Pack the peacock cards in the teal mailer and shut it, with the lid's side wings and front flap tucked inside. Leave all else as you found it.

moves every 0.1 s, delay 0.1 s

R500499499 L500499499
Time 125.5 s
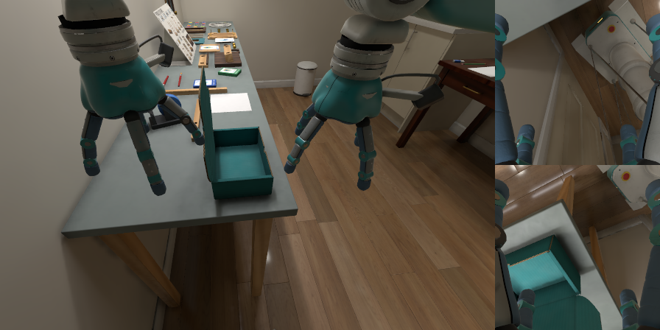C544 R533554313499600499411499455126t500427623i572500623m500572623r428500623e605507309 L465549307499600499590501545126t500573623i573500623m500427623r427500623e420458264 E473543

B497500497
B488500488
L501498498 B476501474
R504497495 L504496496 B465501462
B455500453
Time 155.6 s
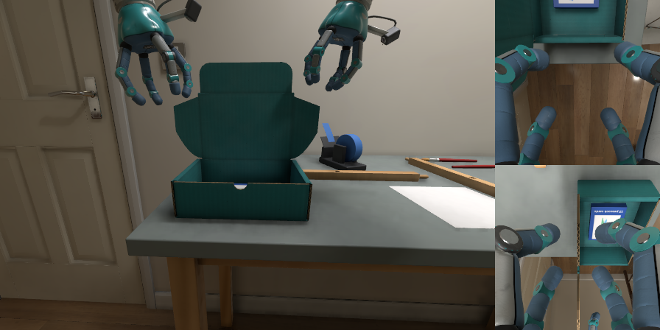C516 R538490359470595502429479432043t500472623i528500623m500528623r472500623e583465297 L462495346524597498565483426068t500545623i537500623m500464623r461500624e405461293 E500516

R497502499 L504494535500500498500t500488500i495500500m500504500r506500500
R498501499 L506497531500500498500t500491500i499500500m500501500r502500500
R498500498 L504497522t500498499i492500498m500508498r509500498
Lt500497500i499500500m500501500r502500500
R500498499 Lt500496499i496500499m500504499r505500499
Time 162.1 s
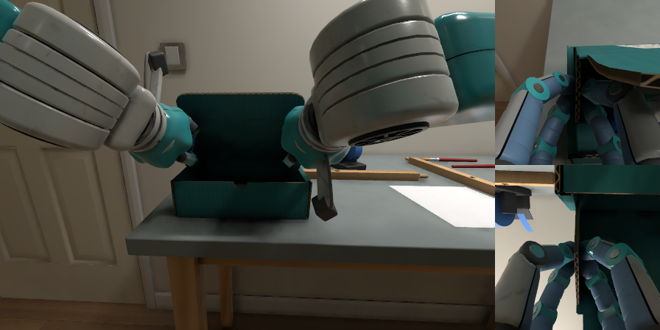C516 R523519333504539592429436530001t500493622i507500622m500507623r493500622e592491295 L473519336506539592573436522001t500507623i508500622m500492623r493500623e406466294 E500516

Ri465499468r535499466
Ri465499468r535499466 L500499499500500500500
Ri465499468r535499466
Ri465499468r535499466
Ri465499468r535499466
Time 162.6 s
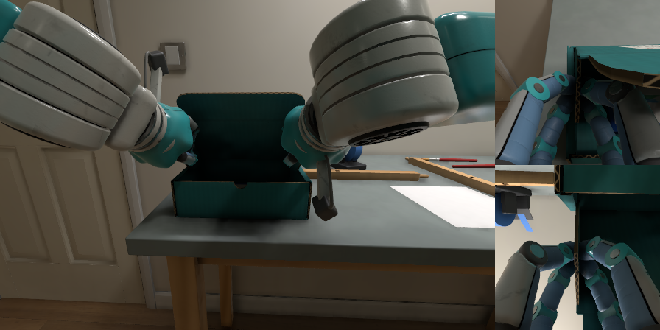C517 R523519333504539592429436530001t500493622i507500622m500507623r493500622e592491295 L473519336506539592573435523001t500507623i508500622m500492623r493500623e406467294 E500516

Ri465499467r535499466 Lt500477483i470499474m500533471r531499472
Ri465499467r535499466 Lt500490494i486500491m500516490r515500490
Ri465498467r535499466 Lt500501500i501500500m500499500r499500500
Ri465498468r535499466 Lt500503500i502500500m500498500r497500500
Ri465498468r535498466 Lt500503500i503500500m500497500r496500500
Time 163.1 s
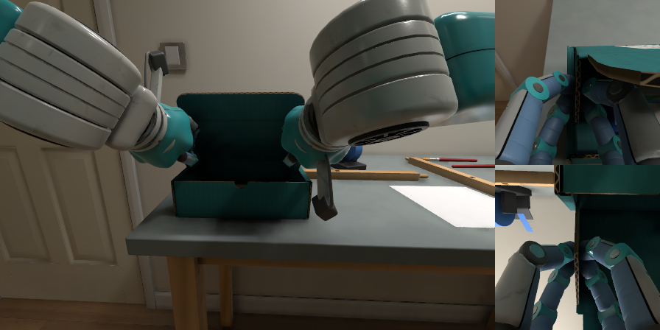C516 R523519334504539592429436530001t500493622i507500622m500507623r493500622e592491295 L473519336506539592573435523005t500509623i509500623m500490623r492500623e406467294 E500516

Ri465498468r535498466 Lt500504500i503500500m500497500r496500500
Ri465498468m500465463r535498466 Lt500510500i510500500m500490500r489500500
Ri465498468r535498466 Li510500500m500489500
Ri465498468r535498466 Lt500506500i507500500m500493500r493500500
Ri465498468r535498466
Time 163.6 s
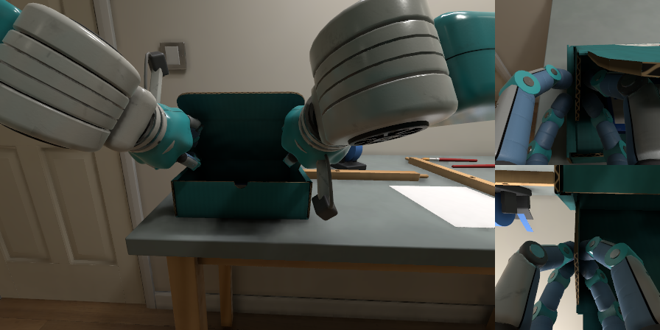C517 R523519334504539592429436530001t500493622i507500622m500507622r493500623e592491295 L473519336506539592573436522022t500518623i517500623m500483623r483500623e406467294 E500516

Ri465498468r535498466 L500497499
Ri465498468r535498466 L499495488498503501500
Ri465498468r535498466 L497492475495507501500
Ri465498468r535498466 L488491475493509499500
Ri466498468r535498466 L478491484491511497500t500502500i501500500m500499500r498500500e458481474
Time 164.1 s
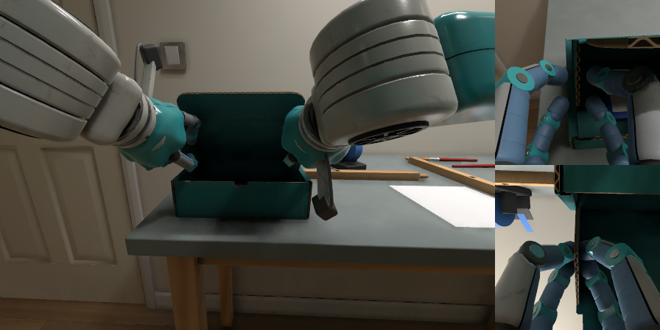C517 R523519334504539592429436530001t500493622i507500622m500507622r493500623e592491295 L473518331510542590575437521026t500520623i520500623m500480623r480500623e403465293 E500516

Ri466498468r535498466 L472493498489512497500
Ri466498468r535498466 L471496509488513497500t500502500i503500500m500498500r497500500
Ri466498468r535498466 L479496514488514496500t500502500m500497500
Ri466498468r535498466 L489496513488515496500t500502500i503500500m500497500r498500500
Ri466498468r535498466 L497496512488515496500t500503500i503500500m500497500r497500500
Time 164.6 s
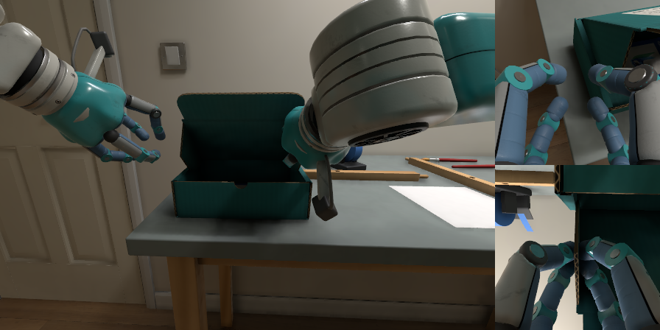C516 R523519334504539592429436530001t500493622i507500622m500507622r493500623e592491295 L460516331532558575575436517030t500522623i522500623m500478623r478500623e379455275 E500516

Rt500525481i466498468r535498466 L500495512488514495500e505477493
Ri466498468m499464463r535498466 L501495509491512495500t500503500i503500500m500497500r497500500
Ri466498469m499464463r535498466 L502496505495508496500
Ri466498469m499464463r535498466 L502498503496506497500
Ri466498469m499464463r535498466 L504501501495507497500r499500500e523474505
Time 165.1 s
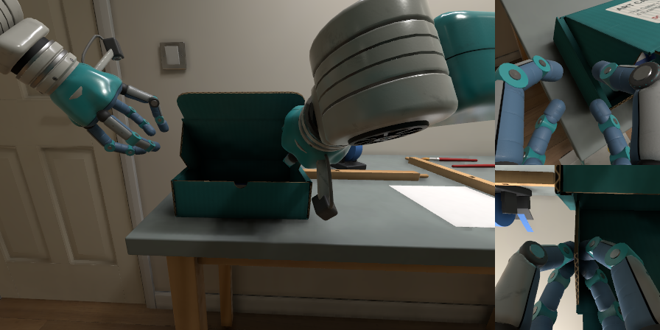C517 R523519334504539592429436530001t500493622i507500622m500507622r493500623e592491295 L460515336552566554573433512038t500526623i526500623m500474623r474500623e380445271 E500516

Ri466498469m499464463r535498466 L503499503497507496500t500501500i501500500m500499500r499500500e537461506
Ri466498469r535498466 L500495507499505495500m500499500r499500500e534467505
Ri466498469r535498466 L499496505498506495500r499500500e522484505
Ri466498469r535498466 L500501501496507495500e513496506
Ri466498469r535498466 L501501502496507495500t500501500i501500500m500499500r499500500
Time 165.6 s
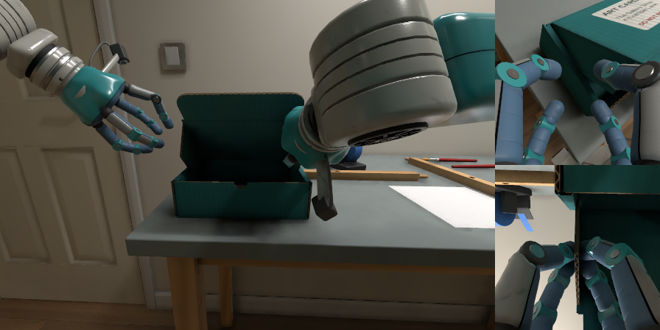C516 R523519334504539592429436530001t500493622i507500622m500507622r493500623e592491295 L461514339563564543569428507041t500527623i527500623m500473623r473500623e394431273 E500516

Ri466498469r536498466 L503499503497510492500e503509509
Ri466498469r536498466 L504499504497512489500i501500500m500499500r499500500e494520511
Ri466498469r536498466 L502501504496513487500e494525513
Ri466498469r536498466 L503500505496514487500t500501500i501500500m500499500r499500500e495528514
Ri466498469r536498466 L505500505497514487500e499529516
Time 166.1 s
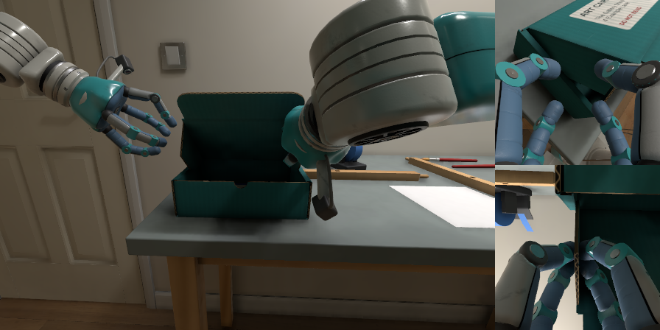C517 R523519334504539592429436530001t500493622i507500622m500507622r493500623e592491295 L463515340582553522554416499043t500528623i528500623m500472623r472500623e395440280 E500516

Ri466497469r536498466 L504500504497513487500t500501500i501500500m500499500r499500500e504528517
Ri466497469r536498466 L505500504496513487500e507529517
Ri466497469r536498466 L505500505496513487500t500501500i501500500m500499500r499500500
Ri466497469r536498466 L504500505497514487500
Ri466497469m499464462r536498466 L505500504497513488500
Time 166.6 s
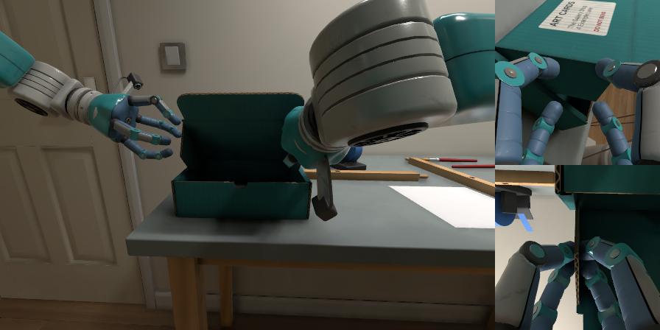C517 R523519334504539592429436530001t500493622i507500622m500507622r493500623e592491295 L466515343594534499534406495045t500529623i529500623m500471623r471500623e398453288 E500516

Ri466497469m499464462r536498466 L512499502498508492500
Ri466497469m499464462r536498466 L518498499
Ri466497469m499464462r536498466 L520498498500501500500
Ri466497469m499464462r536497466 L519498498500501502500
Ri466497469m499464462r536497465 L517498498500501502500
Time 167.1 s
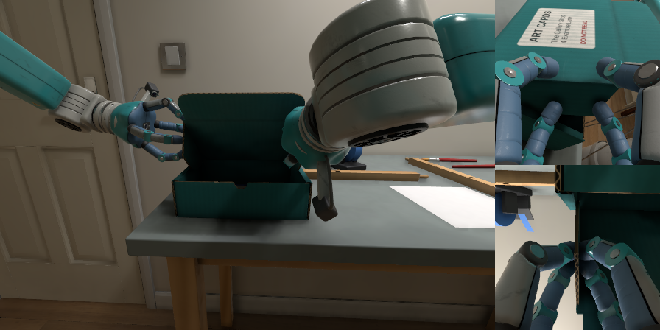C516 R523519334504539592429436531001t500493622i507500622m500507622r493500623e592491295 L473515344596522485522403494046t500530623i529500623m500471623r471500623e405463293 E500516

Ri466497469m499465462r536497465 L514498498500501502500t500496500i497500500m500504500r502500501
Ri466497469m499465462r536497465 L509497499500502502500t500495500i495500500m500505500r504500500
Ri466497469m499465462r536497465 L505497501500502503500t500495500m500505500r499500500
Ri466497469m499465462r536497465 L503497501500502503500t500495500i495500500m500505500r499500500
Ri466497469m499465462r536497465 L501497500500501502500t500495500i495500500m500501500r498500500
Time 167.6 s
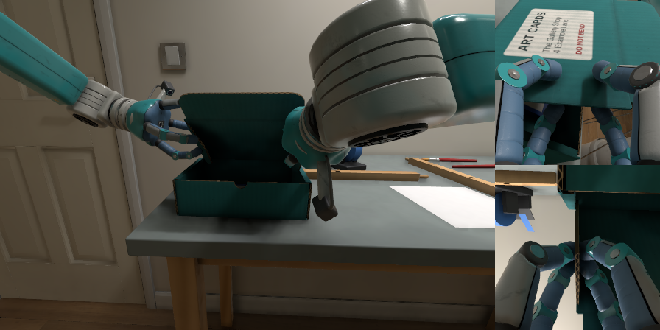C517 R523519334505539592429436531001t500493622i507500622m500507622r493500623e592491295 L478515343595526481526404493038t500525623i526500623m500474623r472500623e410462295 E500516

Ri466497469m499465462r536497465 Lt500495500i495500500
Rt500521485i471498477m499469472r531498474 Lt500495500i495500500m500500499
R499499499t500508495i488499493m500486491r514499492 Lt500500499i497500500
Rt500499500i501500500m500501500r499500500 Lt500490495i486500493m500517493r515500495
Rt500498500i502500500m500502500r498500500 Lt500479488i472500483m500532483r531500485
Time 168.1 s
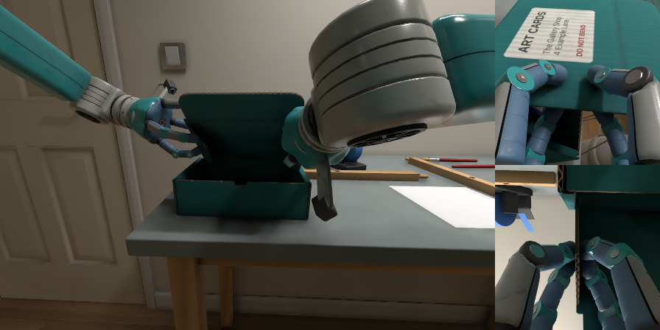C517 R523519334504539592429436531002t500493622i507500623m500507622r493500623e592491295 L478515344594528480527404493034t500520624i521500624m500473623r470500623e410461295 E500516

Rt500497500i503500500m500503500r497500500 Lt500472482i463500471m500541472r539500475
Rt500497499i504500499m500503499r496500499 Lt500484490i475500482m500526483r523500487
Rt500490500i511500500m500510500r489500500 L499499499500501501500t500491494i479500485m500519487r514500492
Rt500490501i512500500m500511500
Rt500494501i509500501r493500501 Lm500520487
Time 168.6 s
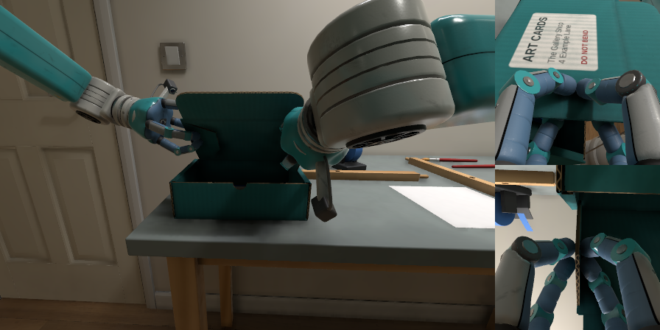C517 R522519334504539592429437530013t500487622i513500622m500513622r487500622e591491295 L479515344594528480527404493007t500508617i511500619m500488618r487500617e411462295 E500516

Ri503500501m500504501 L500499499t500493496i482500488m501516490r511500494
Rm500500501 Lt500492495i481500487m501518488r513500493
Ri499500500 Lm501518489r512500494
Lt500493496i482500488m501517489r511500494
Lt500492495i481500487m501519488r513500493
Lt500490493i478500483m501522485r517500490
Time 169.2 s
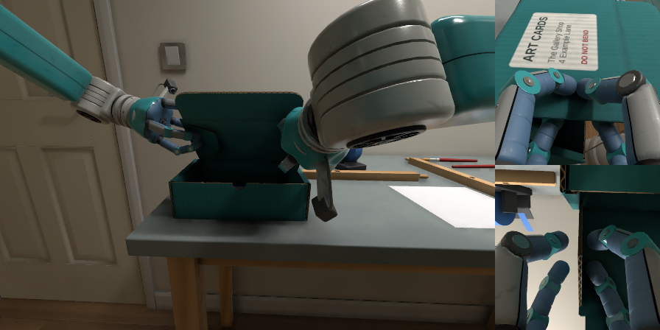C517 R523519334504539592429437530026t500481623i520500623m500520624r480500623e592491295 L479515344594528480527404493007t500508618i511500619m500487619r486500618e411462295 E500516

R500498498 Lt500486490i473500478m501526479r521500485
R499495486 Lm501526480r521500486
R500492473498499501500 Lm501526480
R510491475493499502500 Lm501526480
R523491485489499503500i499500500m500499500r501500500 Lm502526480
R531490498486498504500 Lm502526479
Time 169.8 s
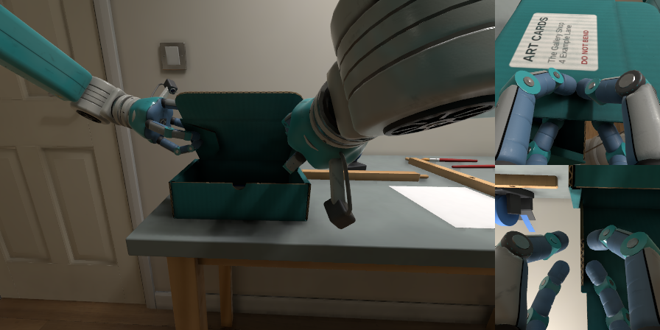C516 R524517326503544590429437533026t500481623i520500623m500520624r480500623e593491294 L479515344594528480527404493007t500508618i511500619m500488619r487500618e411462295 E500516

R533486509483498505500t500503500i497500500m500497500r503500500e546480482 Lm502526479
R523475516482498505500t500506498i492500497m500491497r508500497e534473486 Lm502526479
R508465520483497505500t500502500i498500500m500497500r503500500e514472494 L500499498501500501500m502526480
R498462520482497505500t500504498i494500497m500493497r507500497e500475501 L500500498m502526480
R492462518482498506500t500511495i484500492m500484491r516500491e489477506 Lm502526479
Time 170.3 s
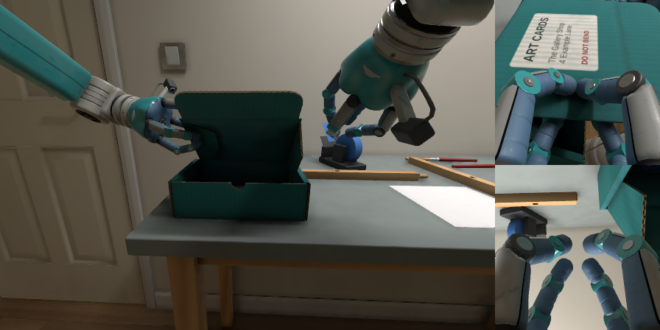C517 R537506330494569573433444548016t500485622i515500622m500514622r486500622e611480288 L479514344594528481527404493007t500508617i511500619m500488619r487500618e410461295 E500516

R477470512482497506500t500500501i500500501m500499500r501500500e477481512 Lm502526479
R463480505483497505500t500506497i490500495m500490495r510500495 L500500499501501501500i473500477m502526479
R453489500484498505500t500496503i506500504m500506504r494500504 Lm503526479
R448493498485498505500t500504499i495500498m500495498r504500498 Lt501487491m503526479
R448495497485498504500t500496503i506500504m500506503r494500504 Lt501487491m503526479
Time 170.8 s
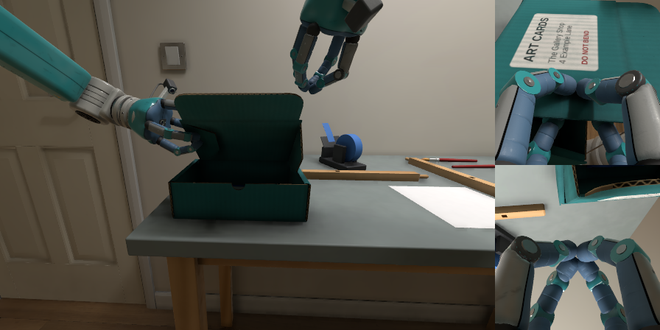C516 R521493336483587545435455562005t500490620i508500620m500508620r493500620e596471295 L479515344594528481527404491007t500508617i511500619m500488619r487500618e410461295 E500516

R448495496486498504500 L500500499501500501500t501487491m503526479
R452499494490498504500 L500500498t501487491m503526479r520500487
R458505491494499503500i502500501 L500500498502500501500t501487491m503526479
R465510487r499500500 L500501498503500501500t501487491m503526479
R471513484501499500500 L500501497503501501500t501487491m503526479
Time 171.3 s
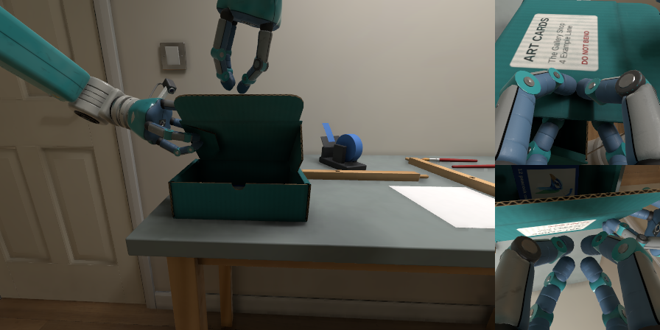C517 R494493332476594524436466569014t500486623i513500623m500513623r487500623e571470299 L479515343594528482527404490007t500508618i511500619m500488619r487500618e410461295 E500516

R480515484505499500500 L500501497503501501500t501487491i473500476m503526479
R489516486508500500500 L500501498503500500500t501487491m503526479
R494516487509500500500 L500501498503500500500t501487491m503526479
R496517488509500500500 L500500498502500501500t501487491i472500476m503526479
R498519491510500499500e504507500 L500498499502500501500t500486490i474500479m500526480r522500484
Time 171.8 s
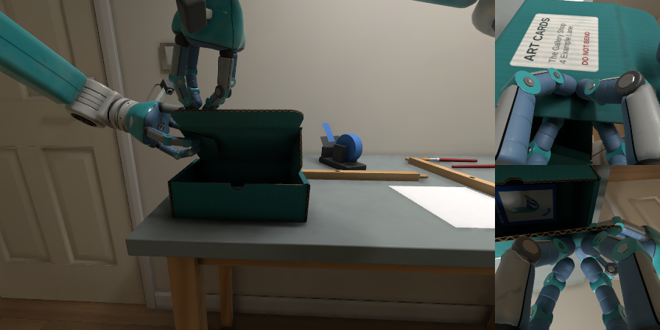C517 R484502325476591533435460565011t500489622i513500623m500514623r487500623e566474299 L478517342594529483526405484006t500507617i511500619m500488619r487500618e408461294 E500516

R499521495511500499500t500495502e504507500 L501498499502500501500
R500522498512500499500t500494503i501500500 L501498498502500500500
R501523500512500499500t500493503 L500499497501500500500r523500483
R502522503514500499500t500492504 L501499497502500501500
R502523505515500499500t500492504 L501498497503500501500
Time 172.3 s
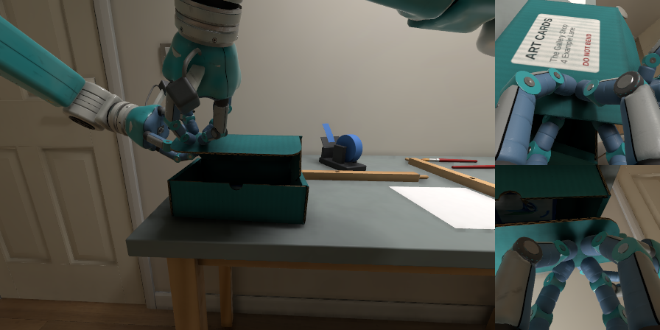C517 R483512323477582552435447555010t500490621i513500623m500514623r487500623e567478299 L478519342594530484526406479005t500506617i510500619m500488619r486500618e407461294 E500516

R502523508514501499500t500492503r498500501 L501498496503500501500m500526479
R502521509513501499500t500493503r495500503 L501501496504501502500
R502519507510501499500t500501500r493500504 L501503494508502503500
R502516502506500499500t500504498r491500504 L501505492511503505500
R502510498m500502502r490500505 L501506491512504506500
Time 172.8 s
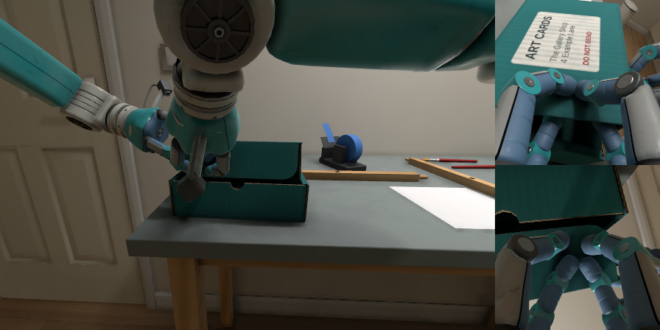C517 R483522325478567570434436540017t500482625i514500623m500512622r492500621e567484299 L478520341593533488528409468005t500506617i510500619m500488619r486500618e406460293 E500516

R502504496m500502502r489500505 L501506491510503505500
R502498495498501500500t500501500m500503502r488500505 L501505493506502504500
R502493493497501500500r488500504
R502493495m500501500r488500504
hold
